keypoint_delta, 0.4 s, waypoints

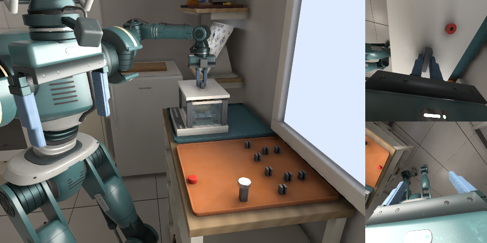R -167 159 370, 0 100 0, -49 0 -87, 110. L 75 316 1125, 0 100 0, 99 0 15, 18. Base. Camera 501, -1 40 92, 100 2 0

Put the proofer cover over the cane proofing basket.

R500500500 L500510499493500498507500501 B500500500
